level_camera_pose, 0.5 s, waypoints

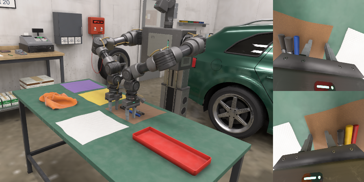R -128 575 1338, -1 100 0, 72 0 69, 41. L -9 571 1213, 1 100 0, -72 1 -69, 42. Base. Camera 1389, 2 31 95, 100 -5 0
R468644585499600500572500569041 L498643553501600500428501431042 B500500500

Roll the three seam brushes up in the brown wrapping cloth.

R468645585500600500572500569041 L498645553501600500428500431042
